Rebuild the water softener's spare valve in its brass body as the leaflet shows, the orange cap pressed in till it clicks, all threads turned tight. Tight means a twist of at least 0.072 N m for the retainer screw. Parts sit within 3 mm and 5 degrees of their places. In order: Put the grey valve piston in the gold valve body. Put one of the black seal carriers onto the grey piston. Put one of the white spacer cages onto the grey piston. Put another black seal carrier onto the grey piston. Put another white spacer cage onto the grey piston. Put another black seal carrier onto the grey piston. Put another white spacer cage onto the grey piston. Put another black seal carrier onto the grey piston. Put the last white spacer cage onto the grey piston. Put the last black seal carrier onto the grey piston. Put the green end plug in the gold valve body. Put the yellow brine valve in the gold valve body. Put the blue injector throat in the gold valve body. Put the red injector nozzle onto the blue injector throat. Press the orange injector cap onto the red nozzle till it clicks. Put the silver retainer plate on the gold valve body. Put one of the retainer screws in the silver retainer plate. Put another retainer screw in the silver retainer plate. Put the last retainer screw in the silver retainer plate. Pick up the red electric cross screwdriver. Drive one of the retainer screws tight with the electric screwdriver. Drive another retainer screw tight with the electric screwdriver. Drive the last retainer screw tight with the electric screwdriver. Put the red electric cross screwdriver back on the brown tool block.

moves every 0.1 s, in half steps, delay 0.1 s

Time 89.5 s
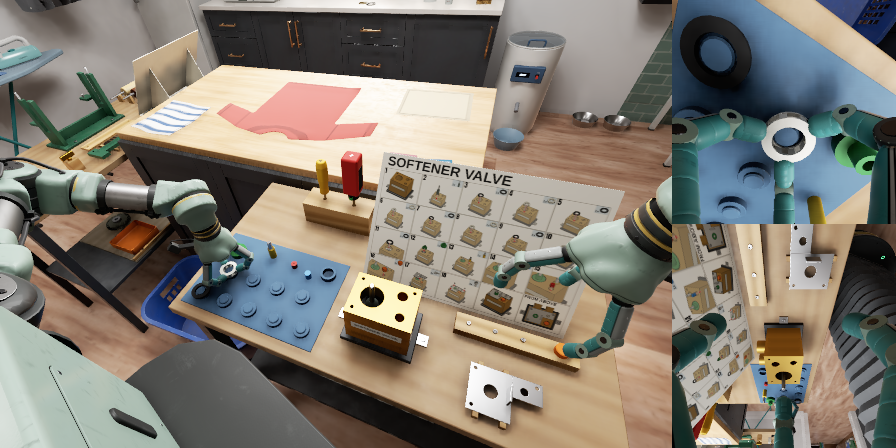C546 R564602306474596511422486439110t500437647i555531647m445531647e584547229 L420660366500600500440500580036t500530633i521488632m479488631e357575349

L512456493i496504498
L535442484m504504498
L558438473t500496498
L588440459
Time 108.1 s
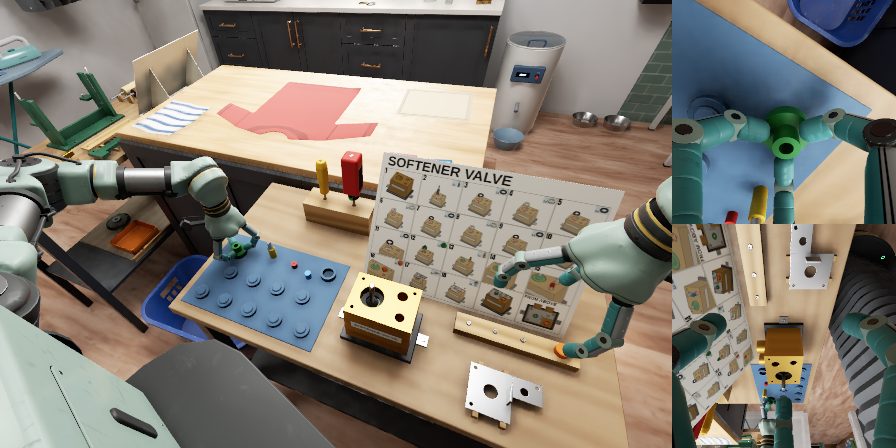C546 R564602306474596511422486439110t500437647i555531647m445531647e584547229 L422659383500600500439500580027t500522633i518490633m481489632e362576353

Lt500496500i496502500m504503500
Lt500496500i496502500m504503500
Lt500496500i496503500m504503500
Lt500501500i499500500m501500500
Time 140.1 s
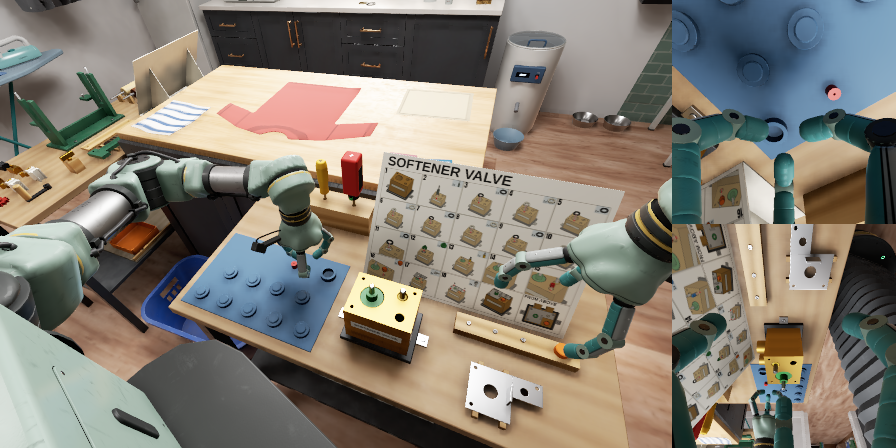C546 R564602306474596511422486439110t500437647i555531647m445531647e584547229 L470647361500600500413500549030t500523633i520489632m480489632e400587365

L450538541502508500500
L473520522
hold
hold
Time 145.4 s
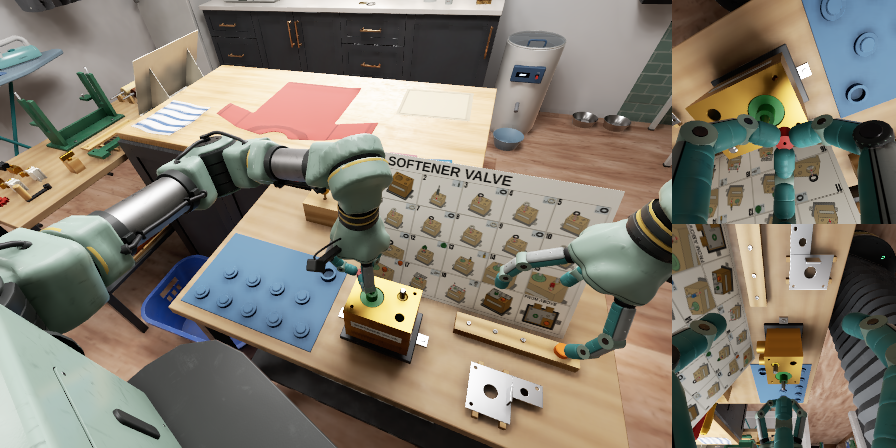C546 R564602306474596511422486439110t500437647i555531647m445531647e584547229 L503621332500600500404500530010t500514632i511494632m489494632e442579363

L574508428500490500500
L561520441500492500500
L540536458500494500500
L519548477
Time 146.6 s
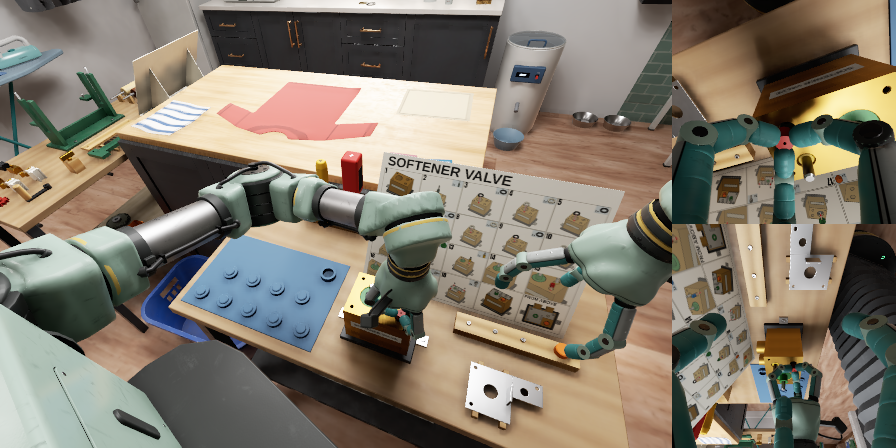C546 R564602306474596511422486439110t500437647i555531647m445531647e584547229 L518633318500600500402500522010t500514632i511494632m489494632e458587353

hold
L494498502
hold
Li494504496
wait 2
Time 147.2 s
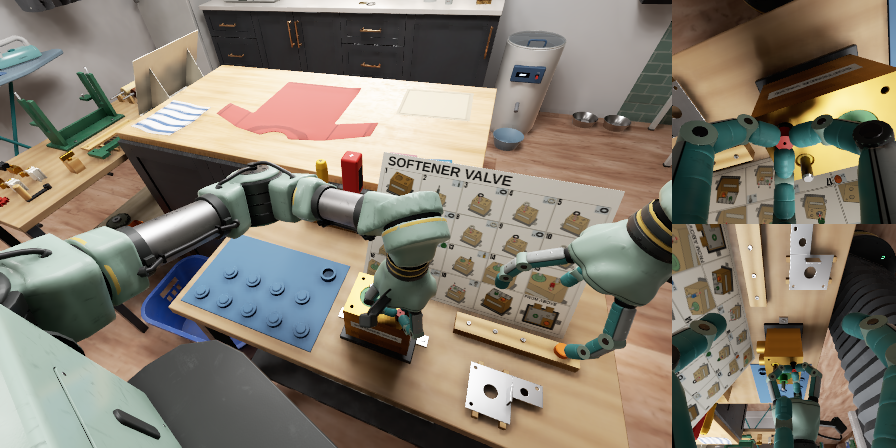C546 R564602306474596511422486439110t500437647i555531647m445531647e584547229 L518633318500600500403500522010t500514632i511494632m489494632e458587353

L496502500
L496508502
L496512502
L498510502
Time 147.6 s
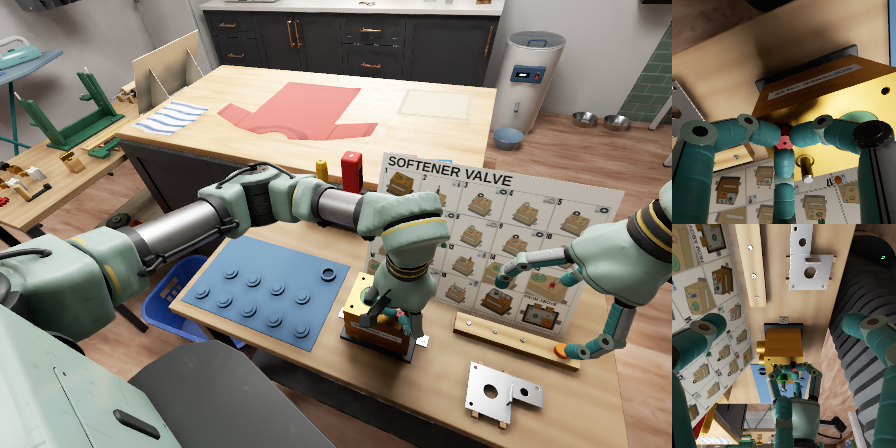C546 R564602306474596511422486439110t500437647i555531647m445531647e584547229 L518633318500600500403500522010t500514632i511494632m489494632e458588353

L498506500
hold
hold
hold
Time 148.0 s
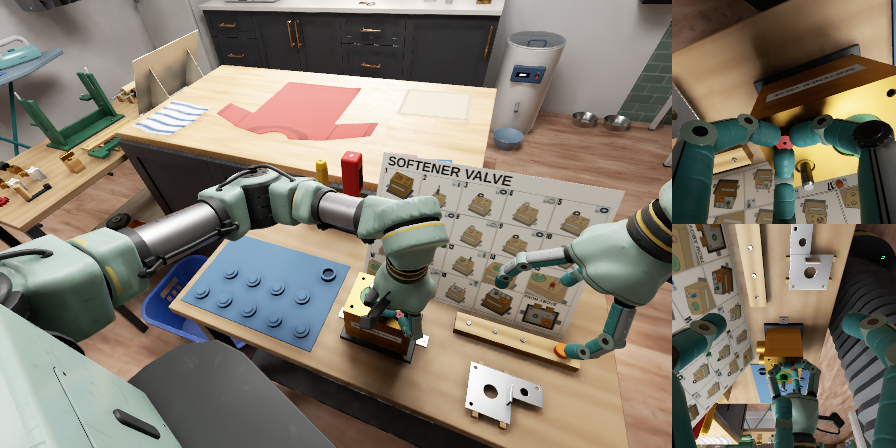C546 R564602306474596511422486439110t500437647i555531647m445531647e584547229 L518635319500600500403500522010t500514632i511494632m489494632e458589352

R506514500498506498500t500507500i496498500m504498500 L496496500t500497498i495503496m504503497
R518534503496512496500t500515500i489494500m511494500 Lt500499499i498501499m502501499
R538564506492522492500 Lt500501500i501500500m499500500
R552584507491530487500t500507500i489494500m511494500 Lt500502500i502499500m498499500
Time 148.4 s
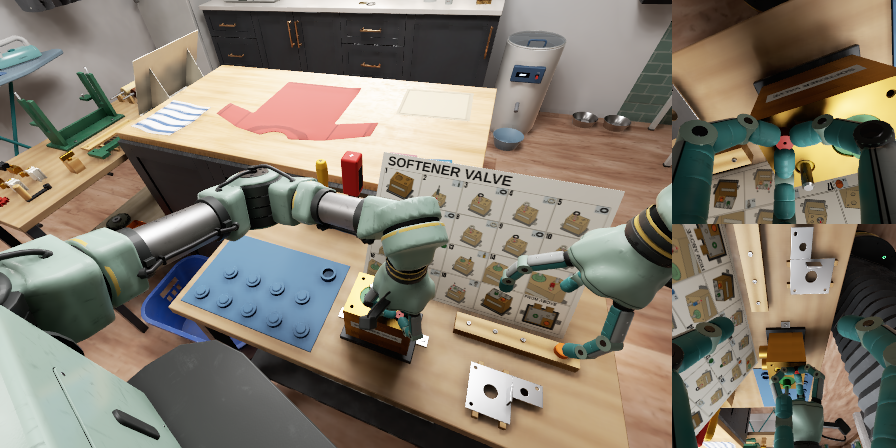C546 R566605306476596510420486442094t500447647i549528647m451528647e584548229 L518635319500600500403500522011t500514632i512494632m489494632e458589352

R560602507489536483500i490494500m510494500 Lt500503500i503498500m497498500
R564606510489538483500t500501500i490494500m510494500 L498494500t500504500i504498500m496498500
R566610510487538483500t500504500i490494500m510494500 L496476500t500512500i511493500m489494500
R566608510487538483500t500511500i490494500m510494500 L496454500t500516503i517490505m483490505
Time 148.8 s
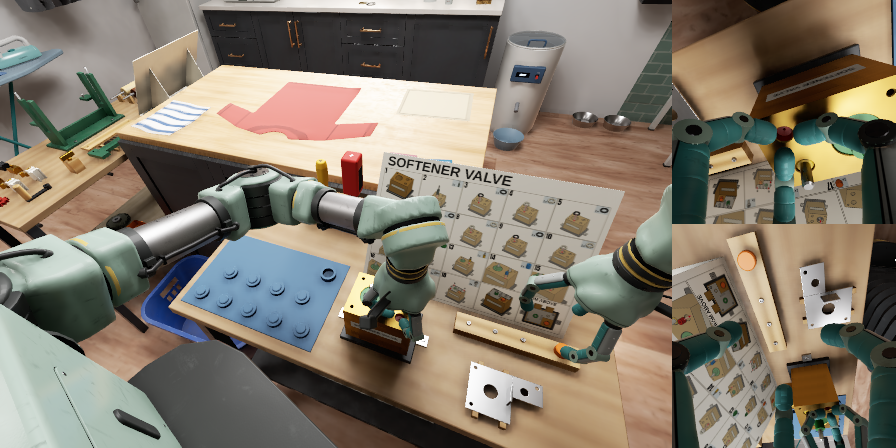C546 R577622307486599508409490460073t500451647i537521647m463521647e584555232 L518635319500600500402500522019t500518632i515492632m485492632e458589353

R564606508487536481500t500512500i491495500m509495500 L492430502t500518510i518489512m482489512
R558598509489534483500t500512500i496497500m505497500 L486418505500502500500t500527514i522487513m478487513e501452514
R548578507491528485500t500502500i498499500 L471424512500512498500t500529511i523486509m477486509
R534556506495520490500t500507498i490494497m510494497 L459440518502526494500t500524505i520488504m480488504
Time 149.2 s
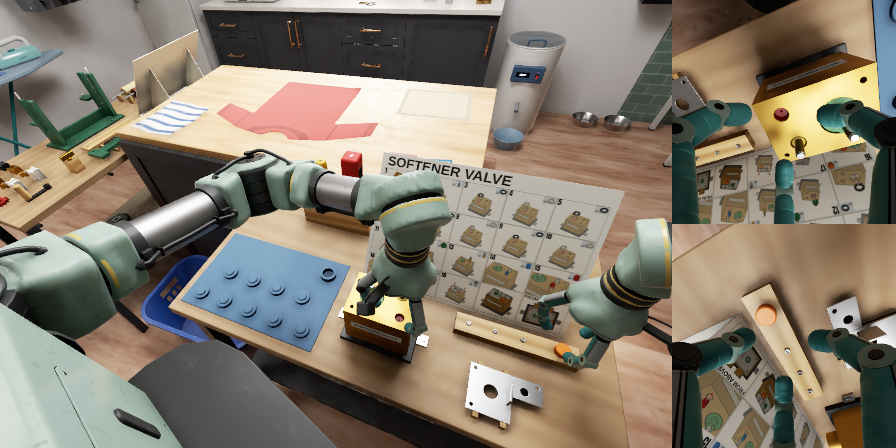C546 R589641309496600502402496481050t500465647i528516647m472516647e582564238 L517624319500600500403500523072t500545644i538479645m462479644e458583354

R518530501496512492500t500504500i498499500m501499500 L444458527502536492500m487492501
Rt500506498i494497498m506497498 L432470532503542490500
R498500500500502498500t500511497i489494496m511494496 L426474538503544490500t500501499
Rt500500501i503502501m497502501 L424476540503546488500
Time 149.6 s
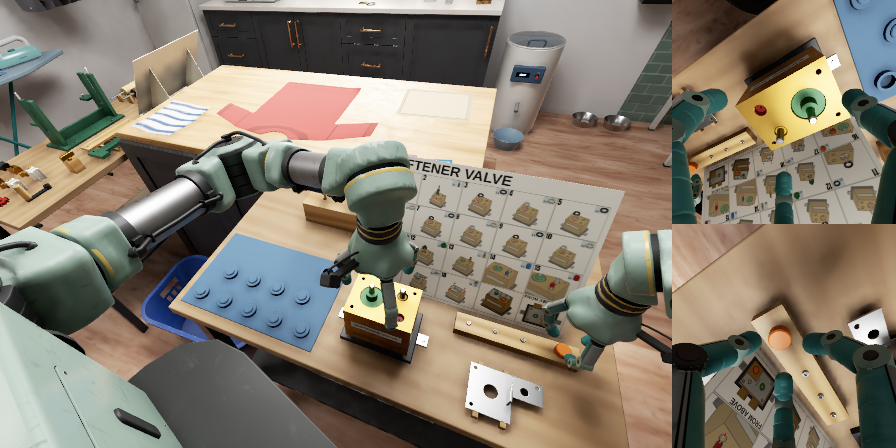C546 R592647309500600500401500488039t500470646i523513645m477513645e580568242 L508617324505600501409504542109t500563647i554469647m446469647e451577360

L424476538503546488500
Rt500495502 L424476538501546490500
L424476538501544490500
L426476540503544490500
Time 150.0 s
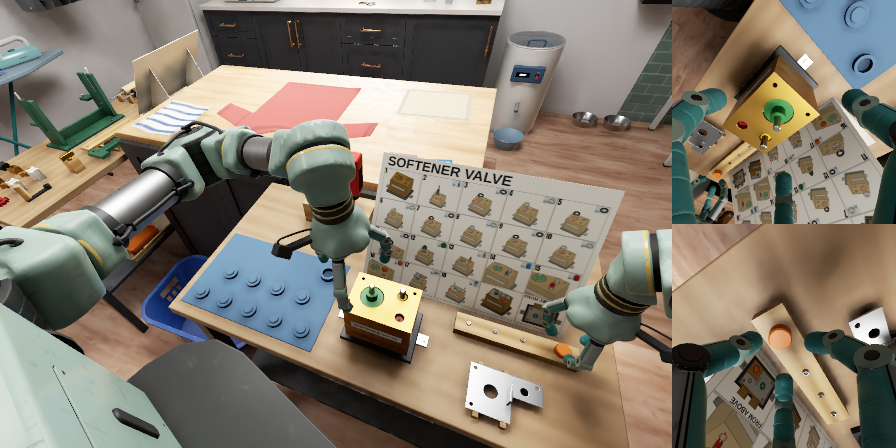C546 R592647310500600500401500488044t500470647i526515646m474515646e580568242 L496613331512599500424509565109t500563647i554469647m446469647e434575366

L426476538503544490500
L426476538503546490500
L426476538503546490500
L426476538503546490500
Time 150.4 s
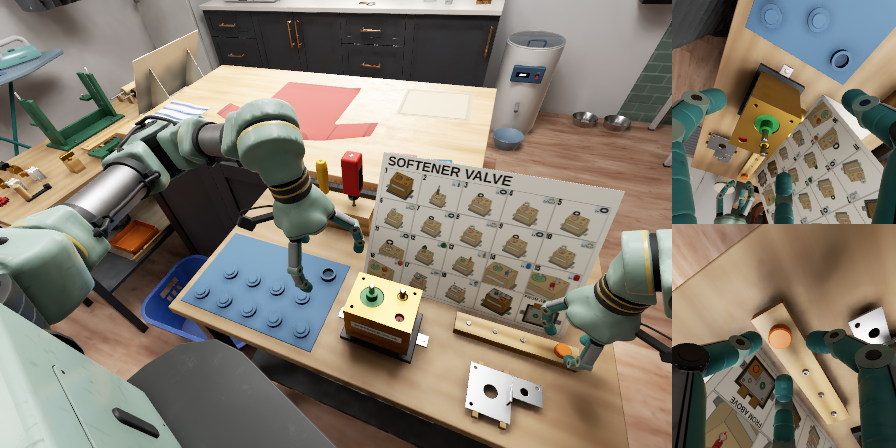C546 R592647310500600500401500488045t500470647i526515647m474515647e580568242 L483609337518598497445512582109t500563647i554469647m446469647e416572369

L426476538503544490500
L426476538503544490500
L428476536503542490500
L432478534503540490500
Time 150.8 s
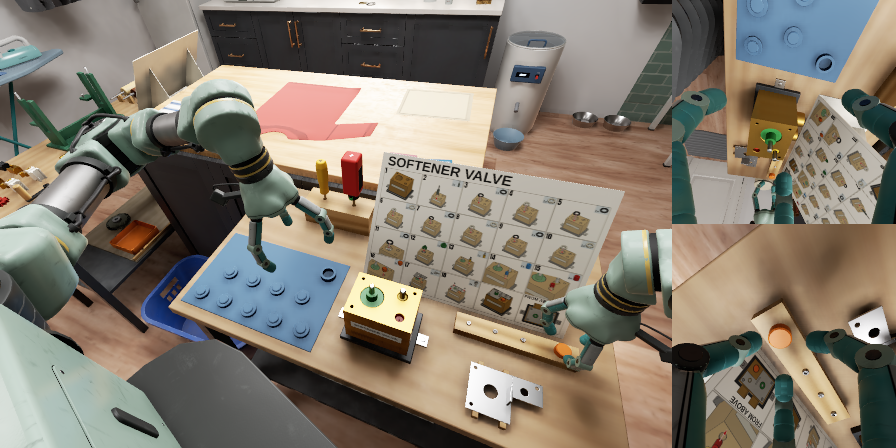C546 R592647310500600500401500488045t500470647i526515647m474515647e580568242 L471606344523597493469514594109t500563647i554469647m446469647e396570368

L444480527500534492500
L459486520500526494500
L477490511
hold
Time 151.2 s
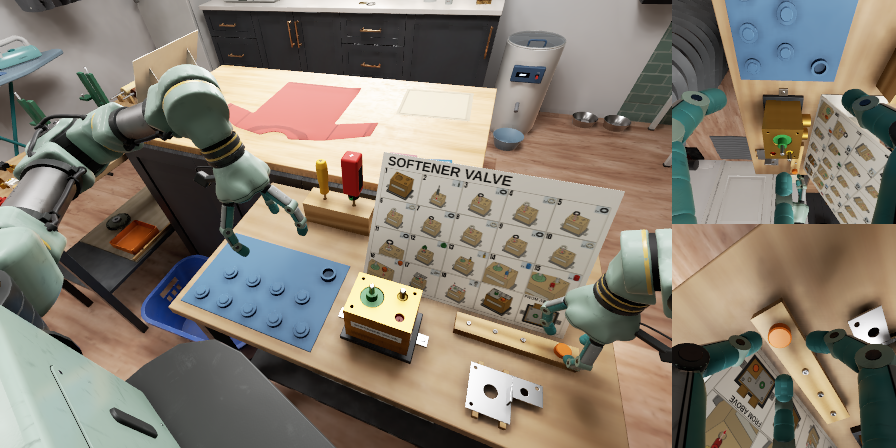C546 R592646310500600500401500488045t500470647i526515647m474515647e580568242 L462603348526596489488514598109t500563647i554469647m446469647e381567364

hold
hold
hold
L500498496
L500498494
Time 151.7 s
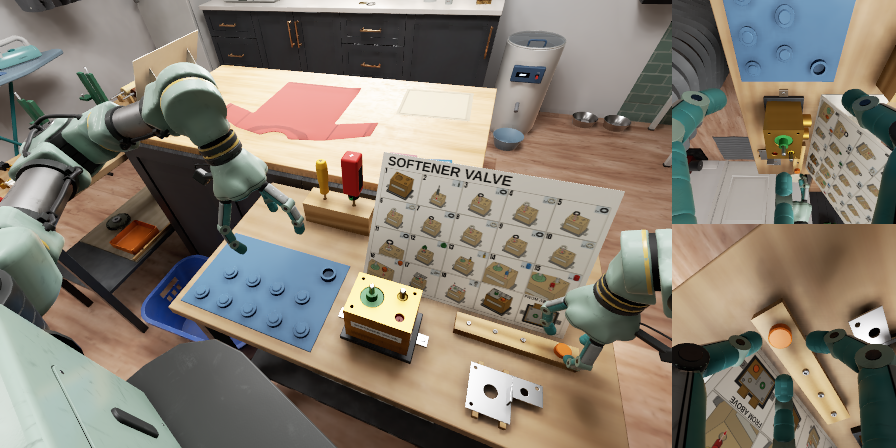C546 R592647310500600500401500488045t500470647i526515647m474515647e580568242 L462603349526596489489514598109t500563647i554469647m446469647e380567363

L502500494
hold
L502498496
hold
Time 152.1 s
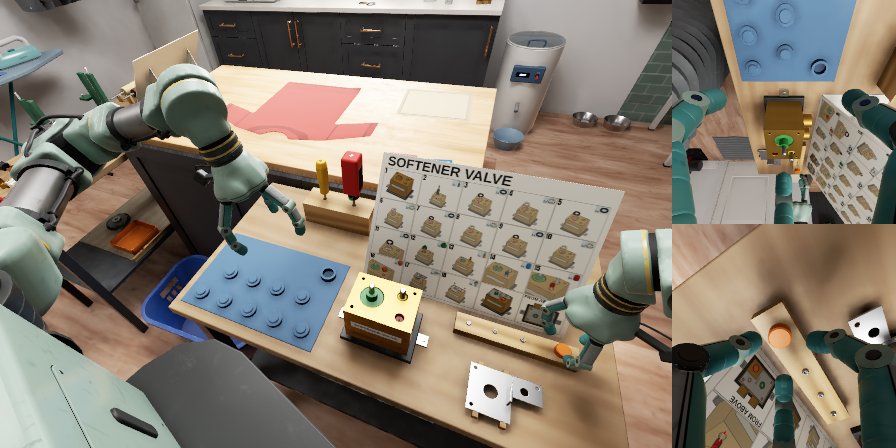C546 R592647310500600500401500488045t500470647i526515647m474515647e580568242 L462603349526596489489514598109t500563647i554469647m446469647e380567363

hold
hold
R502512496
R506528496
R504540496
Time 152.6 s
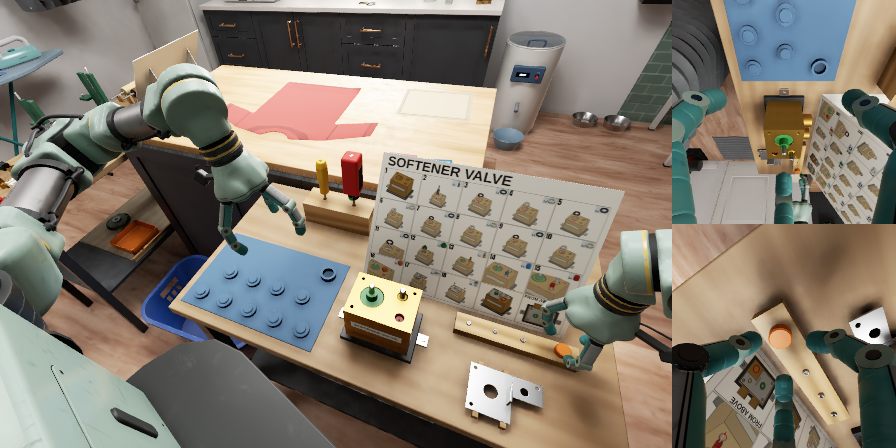C546 R592647310500600500401500488045t500470647i526515647m474515647e580568242 L462603349526596489489514598109t500563647i554469647m446469647e380567363

R502540496
R500526498
hold
hold
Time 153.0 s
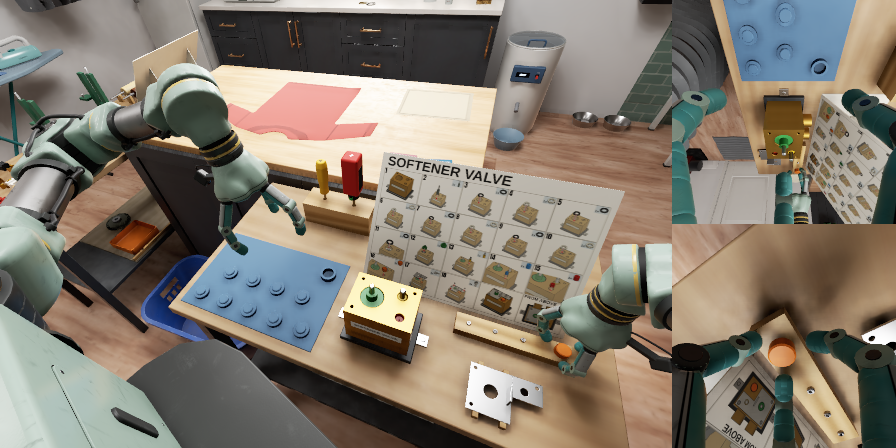C546 R593654310500600500401500488045t500470647i526515647m474515647e579573243 L462603349526596489489514598109t500563647i554469647m446469647e380567363

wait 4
R500496496
hold
hold
hold
Rt500504500i496498500m504498500
Rt500505500
Rt500505500i496497500m504497500
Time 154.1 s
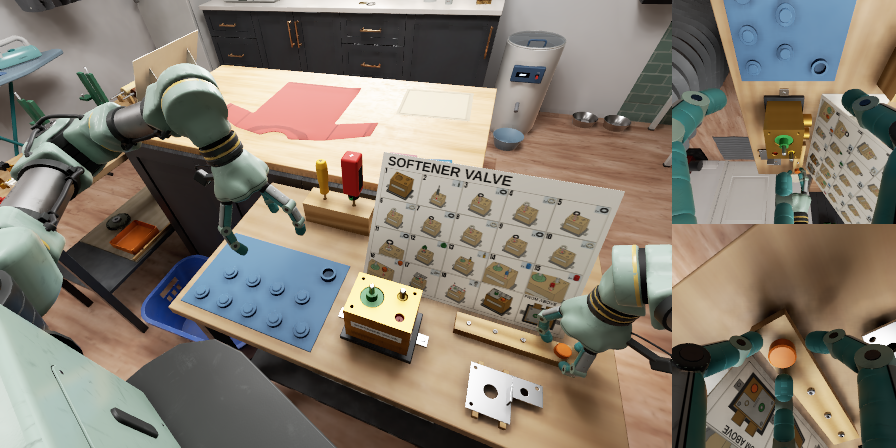C546 R593654310500600500401500488041t500472647i525515647m475515647e579573243 L462603349526596489489514598109t500563647i554469647m446469647e380567363

Rt500505500i496497500m504497500
Rt500505500i496497500m504497500
Rt500505500i496498500m504498500
Rt500505500i495498500m505498500
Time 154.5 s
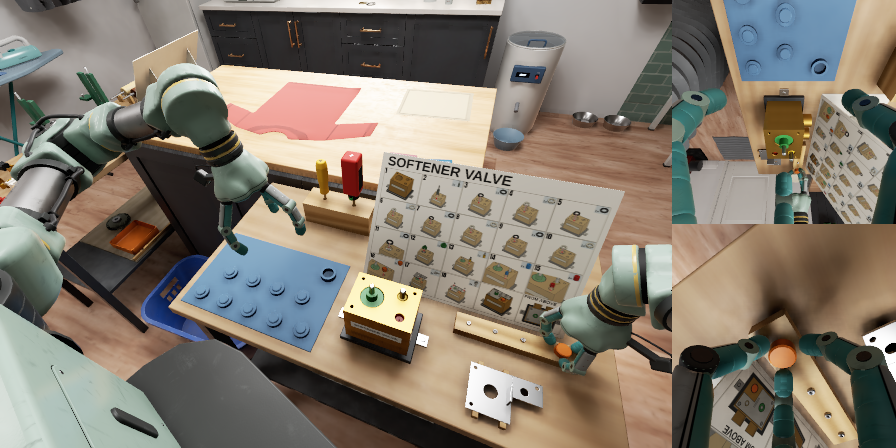C546 R593654310500600500401500488029t500478646i520511647m480511647e579573243 L462603349526596489489514598109t500563647i554469647m446469647e380567363

Rt500505500i495498500m505498500
Rt500501500i495498500m505497500
Rt500499500i495497500m500500499
Rt500509496i489494494m512493494
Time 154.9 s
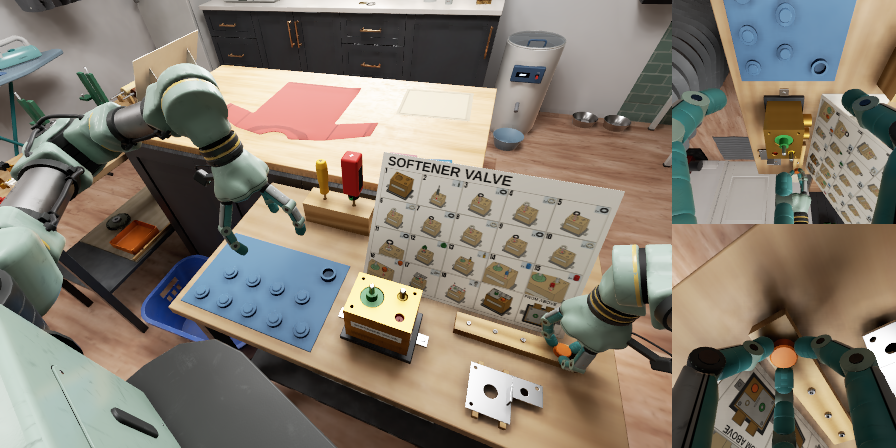C546 R593654310500600500401500488023t500480647i516510647m483510648e579573243 L462603349526596489489514598109t500563647i554469647m446469647e380567363

Rt500520490i479488486m522487486
R498496496t500521490i478488485m524487485
R496480498t500518491i480488487m522488487
R488462499i481488488
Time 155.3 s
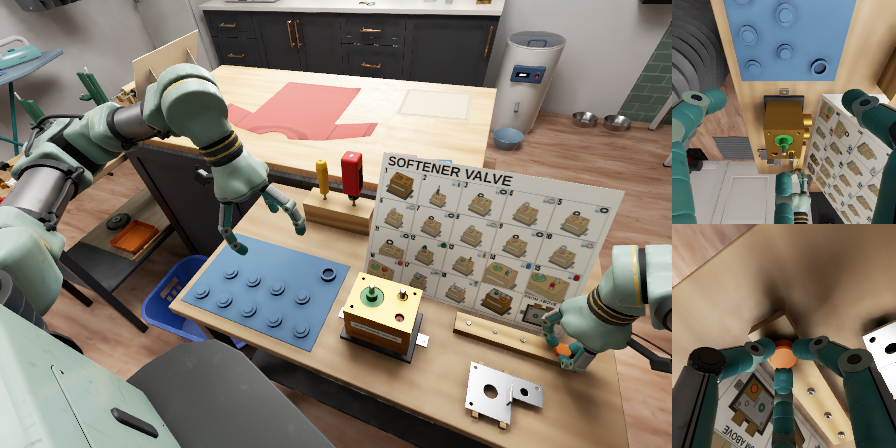C546 R593654310500600500401500488019t500483646i514509646m483509646e579573243 L462603349526596489489514598109t500563647i554469647m446469647e380567363

R466446502500504500500
R440442503500508500500
R411444507500512500500
R389448510500516500500e497468512
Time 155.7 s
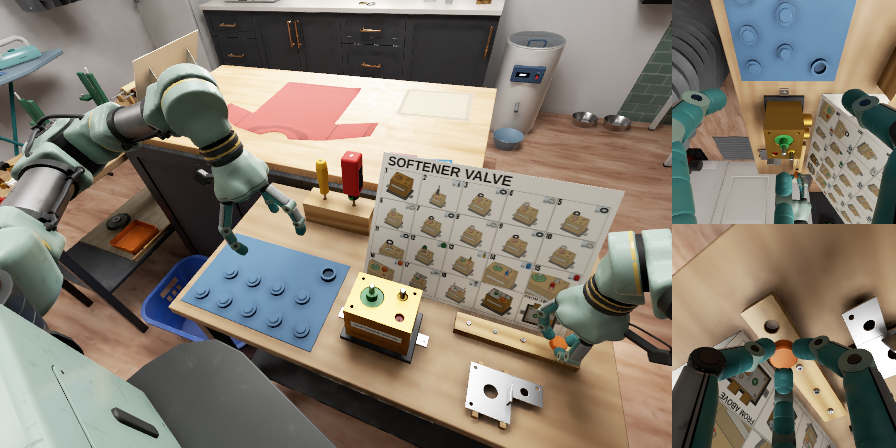C546 R587646310500600500400500490020t500483646i514509646m483509646e580568242 L462603349526596489489514598109t500563647i554469647m446469647e380567363

R377450513500516500500e493470522
R373452513500516502500
R373454513500516502500
R373454513500518502500
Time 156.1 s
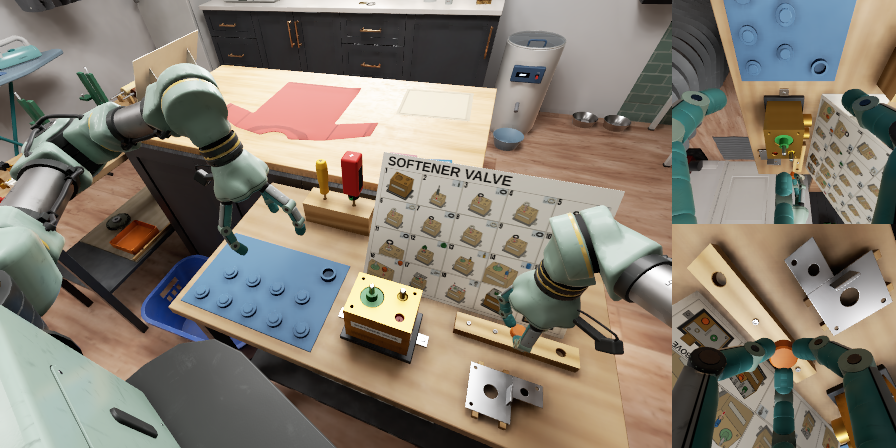C546 R567638313500600500400500500020t500483646i514509646m483509646e580563244 L462603349526596489489514598109t500563647i554469647m446469647e380567363

R373452513500518500500
R371452513500518500500
R373452513500516500500
R373452513500516502500
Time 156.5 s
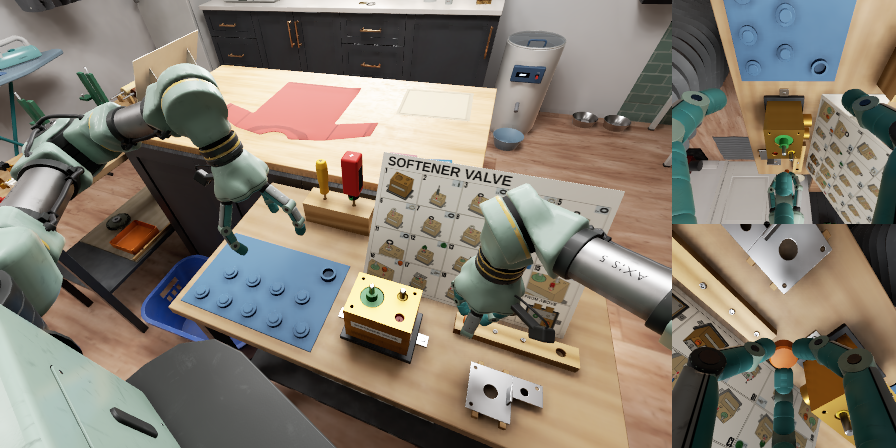C546 R545630315501600501401500510020t500483646i514509646m483509646e577560251 L462603349526596489489514598109t500563647i554469647m446469647e380567363

R379454511500516502500
R387460510500514502500
R409476507500512500500
R434494504500510500500
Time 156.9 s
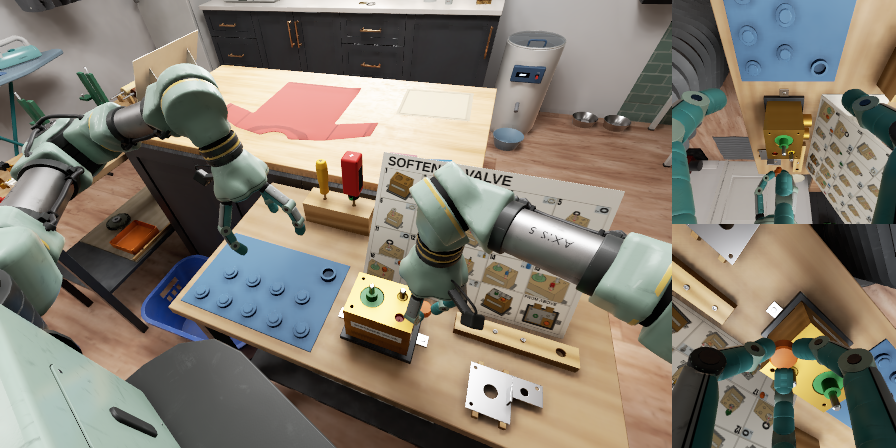C546 R525623318500600500402500519020t500483646i514509646m483509646e570557261 L462603349526596489489514598109t500563647i554469647m446469647e380567363

R460516502
R480528499
R492526498500500502500
hold
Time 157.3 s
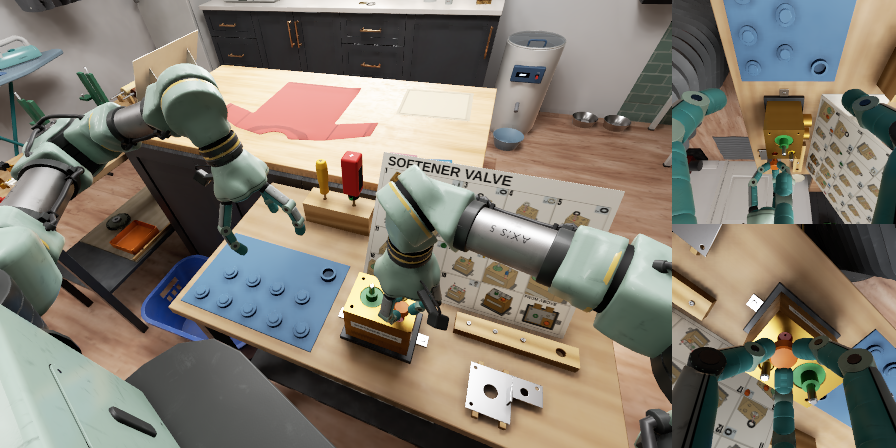C546 R518626318500600500403500523020t500483646i514509646m483509646e566559267 L462603349526596489489514598109t500563647i554469647m446469647e381567363

hold
hold
hold
R498504498 L500498496
R498512498
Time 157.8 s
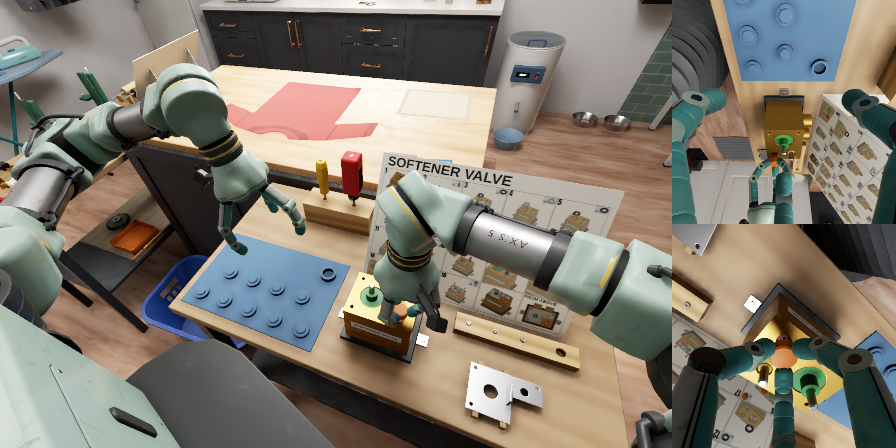C546 R518627318500600500403500522020t500483646i514509646m483509646e566560267 L462603349526596489489514598109t500563647i554469647m446469647e380567363

R498516498
R500514498
R500508498
hold
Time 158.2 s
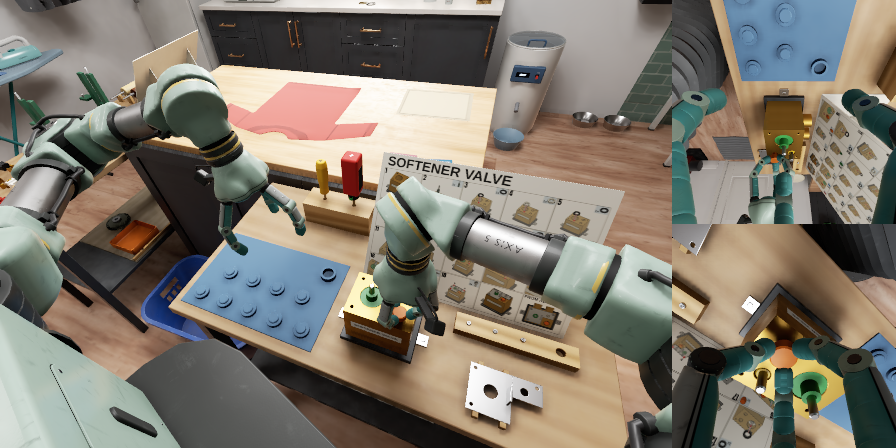C546 R518630319500600500403500522020t500483646i514509646m483509646e566562267 L462603349526596489489514598109t500563647i554469647m446469647e381567363

hold
hold
R500504496
R500510496
R500516496
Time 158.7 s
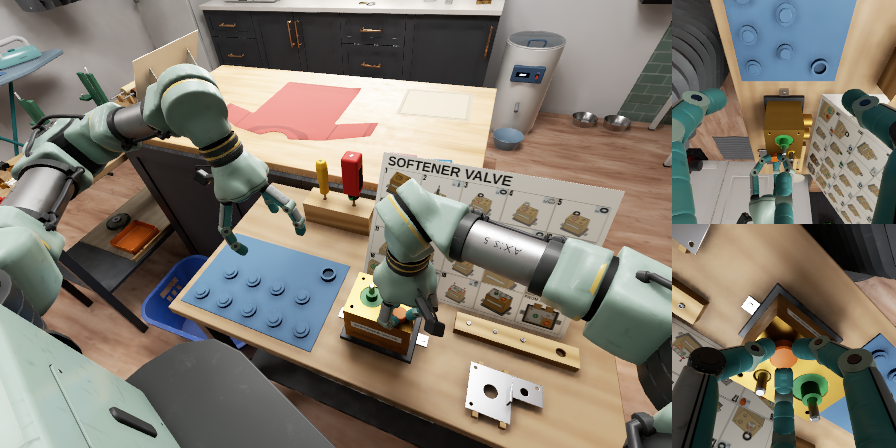C546 R518630319500600500403500522019t500483646i515509646m483509646e565563267 L462603349526596489489514598109t500563647i554469647m446469647e381567363

R500514496
R500510496t499519490i478486485m524486485
R500504498t499521488i475485482m527485482
R500496498t499524487i473484480m529483480
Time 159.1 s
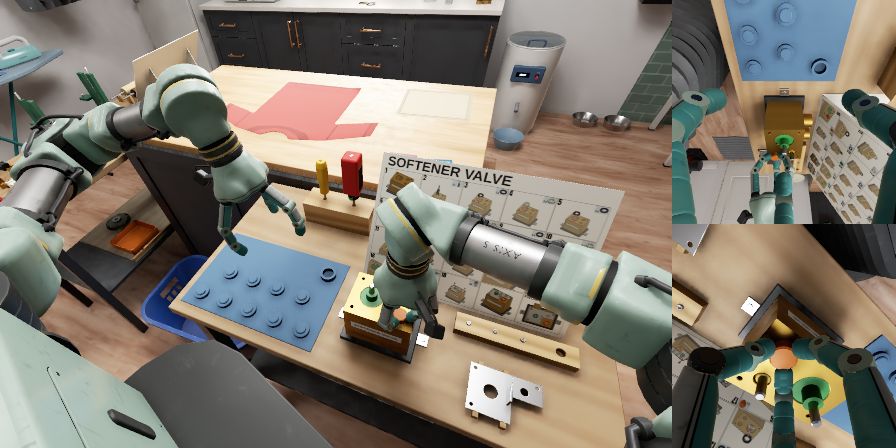C546 R518631318500600501403500522019t500483646i515508646m484509646e566564267 L462603348526596489489514598109t500563647i554469647m446469647e381567363

R498490498t499524487
R498490496t499523487
Rt499521489i476485483m526485483
Rt499523487i474485481m528484481
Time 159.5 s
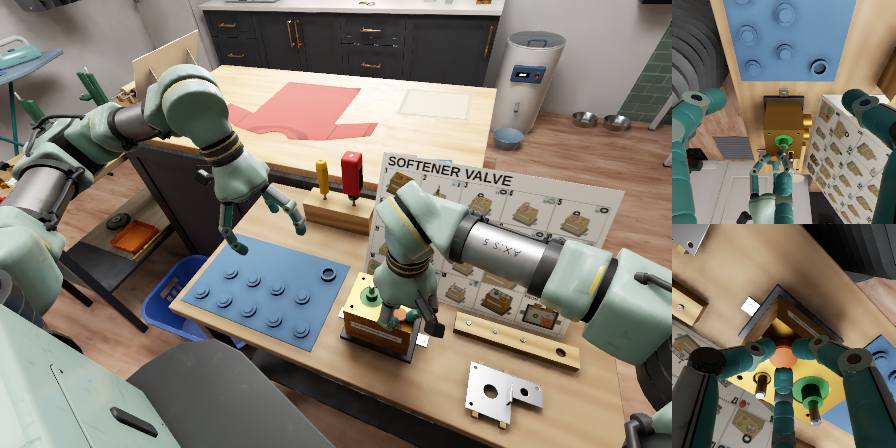C546 R518631319500600500403500522019t500483646i514508646m484509646e565563267 L462603349526596489489514598109t500563647i554469647m446469647e381567363

Rt499524487i473484480m529483480
Rt499524486
Rt499518490i479487486m523487486
R500492498t500506497i492495496m508495496
R500490498t500499500i501500500m499500500
R500492498t500498500i502501500m498501500
Rt500497500i502502500m497502500
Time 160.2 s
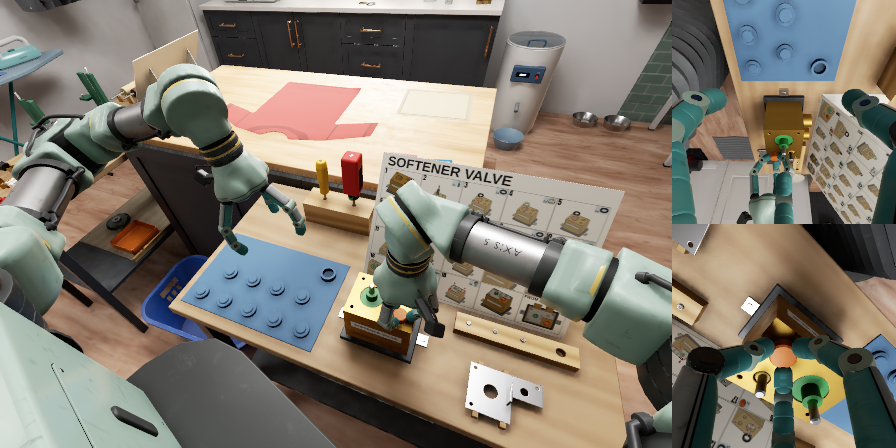C546 R518631319500600500403500522021t500481646i516508646m483509647e566563267 L462603349526596489489514598109t500563647i554469647m446469647e380567363

Rt500496500i503503500m496503500
R500496496t500493500i507505500m494504500
R502476496t500494500i507504500
R504458492
